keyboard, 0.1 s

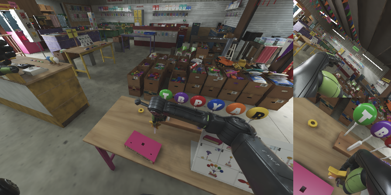R 54 503 370, -10 98 -18, 42 21 88, 3, tips 15 33 124, 16 58 125, 7 45 63, -10 42 56, -22 42 51. L -340 76 251, 72 -5 70, 68 28 -68, 96, tips 15 12 123, 21 -106 124, 4 -106 125, -13 -107 122, -28 -104 102. Base. Camera 698, 0 63 78, 100 0 0

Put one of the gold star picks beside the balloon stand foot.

R> a22 f3 s5 x2
